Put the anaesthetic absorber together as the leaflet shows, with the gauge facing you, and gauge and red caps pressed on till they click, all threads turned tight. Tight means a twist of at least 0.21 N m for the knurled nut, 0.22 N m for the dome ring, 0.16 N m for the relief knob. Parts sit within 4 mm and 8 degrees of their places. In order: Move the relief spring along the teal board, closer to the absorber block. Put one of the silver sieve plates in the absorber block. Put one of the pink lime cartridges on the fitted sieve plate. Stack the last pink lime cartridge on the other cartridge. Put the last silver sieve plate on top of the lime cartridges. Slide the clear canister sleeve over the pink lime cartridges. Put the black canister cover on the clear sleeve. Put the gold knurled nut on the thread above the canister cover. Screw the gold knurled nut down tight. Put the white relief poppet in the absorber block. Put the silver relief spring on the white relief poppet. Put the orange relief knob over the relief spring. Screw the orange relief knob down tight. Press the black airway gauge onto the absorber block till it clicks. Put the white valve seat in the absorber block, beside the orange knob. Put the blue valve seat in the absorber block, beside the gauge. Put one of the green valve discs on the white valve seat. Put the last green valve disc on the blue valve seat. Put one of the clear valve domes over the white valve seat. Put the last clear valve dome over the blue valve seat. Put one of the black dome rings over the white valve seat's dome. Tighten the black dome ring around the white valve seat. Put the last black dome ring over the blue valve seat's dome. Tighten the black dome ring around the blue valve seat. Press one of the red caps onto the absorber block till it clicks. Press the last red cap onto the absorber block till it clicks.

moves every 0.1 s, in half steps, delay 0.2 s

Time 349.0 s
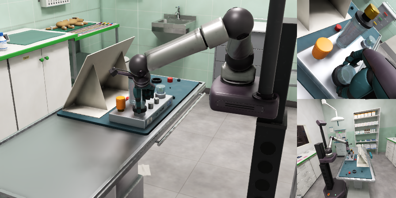C522 R493634569499600501533500595050t514514624i525580625m506579625r490543556l478542551e565548529

R501498504498640497500m500494499
R501498504496622498500
R502498503496580498500t502513498m500495499
hold
R502498503497514499500t502512499
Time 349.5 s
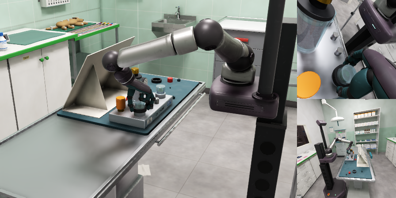C522 R492634568500600501597500523050t514514624i524579626m506579625r490543556l478542551e547555536

R503498505i499496499m500496499
Rt501512499
Rt501510499i500497499m500497499
R502498503500498500500t501504500i500499500m500499500
R502498503500494500500t500499500i500501500m500501500
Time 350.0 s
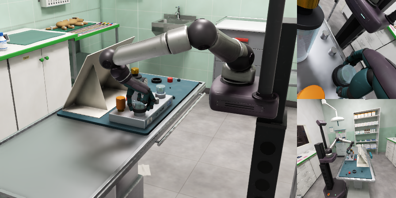C522 R492634568500600501599500517050t515514624i524579625m506578625r490543556l478542551e546555537

R502498503500460500500t500497500i500503501m500503500
R505498504498420501500t500496500i500505500m500505500e545494470
R504498502500388500500i500504500
R506498501500372500500m500503500r500499502l500499501
R504498502500366500500r500498506l501498505
